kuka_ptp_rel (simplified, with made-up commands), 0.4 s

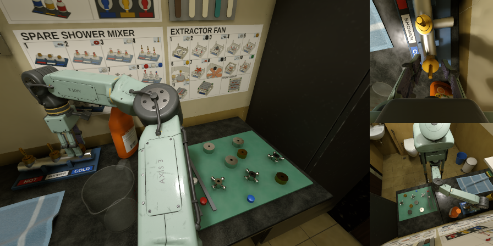R joints 13 115 -96 75 -64 92 156, 756 258 88, 0 0 -100, 100 -10 0, 47. Torso joints 601. Base. Head -13 34. Camera 242 -21 488, 80 -19 -56, -23 -97 0

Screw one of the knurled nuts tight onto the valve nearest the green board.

PTP_REL {A1 0.21, A2 -2.30, A3 3.12, A4 0.19, A5 -3.11, A6 2.09, A7 -30.41}
